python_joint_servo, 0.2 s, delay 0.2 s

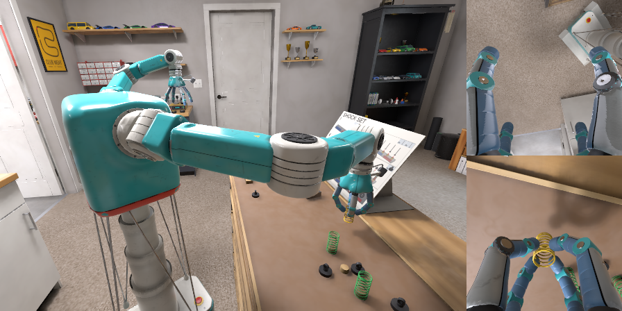R joints 49 78 -49 76 -92 86 -18, 469 -553 940, 0 0 -100, -90 -43 0, 20, tips 0 -17 122, 17 0 122, 0 17 122, -17 0 122. L joints 96 86 -65 114 -63 103 -37, 368 328 1180, -1 0 -100, 0 -100 0, 126, tips 0 73 123, 73 0 123, 0 -73 123, -73 0 123. Torso joints 471. Base. Camera -101 -763 1327, 55 74 -37, 79 -61 -4
right.servo_j([0.852, 1.361, -0.849, 1.318, -1.612, 1.501, -0.317])
right.gripper.move(0.020)
right.move_thumb(0.000, -0.017, 0.122)
right.move_index(0.017, 0.000, 0.122)
right.move_middle(0.000, 0.017, 0.122)
right.move_ring(-0.017, 0.000, 0.122)
left.servo_j([1.683, 1.496, -1.138, 1.983, -1.099, 1.800, -0.640])
left.gripper.move(0.126)
left.move_thumb(0.000, 0.073, 0.123)
left.move_index(0.073, 0.000, 0.123)
left.move_middle(0.000, -0.073, 0.123)
left.move_ring(-0.073, 0.000, 0.123)
torso.move(0.471)
base.move(0.000, 0.000, 0.000)

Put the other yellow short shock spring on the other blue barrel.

right.servo_j([1.006, 1.271, -0.857, 1.386, -1.637, 1.633, -0.136])
right.gripper.move(0.005)
right.move_thumb(0.000, -0.009, 0.119)
right.move_index(0.006, 0.000, 0.117)
right.move_middle(0.000, 0.005, 0.117)
right.move_ring(-0.006, 0.000, 0.117)
